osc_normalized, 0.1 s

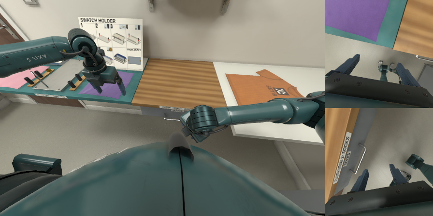R 344 -82 836, 32 0 -95, -72 -64 -24, 60. L 440 282 945, 10 0 -100, 0 -100 0, 105. Base. Camera 104 9 1282, 62 8 -78, 12 -99 0

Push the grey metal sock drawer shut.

done
